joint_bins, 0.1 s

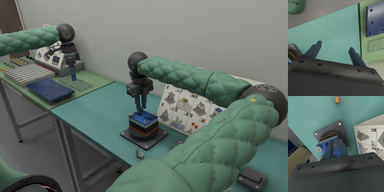R joints 88 21 -88 95 -92 91 8, 775 69 970, 0 0 -100, 91 -41 0, 19. L joints 103 63 -98 98 96 -93 -10, 784 459 1063, 0 0 -100, 71 71 0, 88. Torso joints 644. Camera 6 -388 1487, 77 44 -46, 47 -88 -5

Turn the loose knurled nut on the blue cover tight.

127 128 129 128 127 128 170 0 128 128 128 128 128 128 128 204 128
